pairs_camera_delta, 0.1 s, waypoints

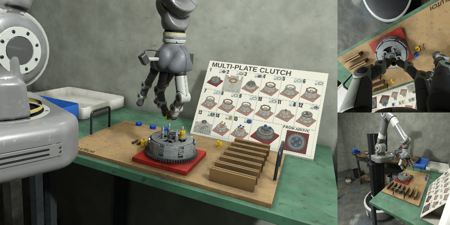R 1 -8 830, -7 96 26, -58 -25 78, 13, tips 0 -19 176, 30 106 170, 0 17 178, -30 106 170. Camera 360, 7 -96 -25

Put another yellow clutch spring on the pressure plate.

position x=-13 y=+11 z=-5 rotation rx=-0.3 ry=-1.0 rz=+0.2 grip=-13 thumb thumb_x=+0 thumb_y=+3 thumb_z=-2 index index_x=+0 index_y=+0 index_z=+0 middle middle_x=+0 middle_y=-6 middle_z=-2 ring ring_x=+0 ring_y=-1 ring_z=+1
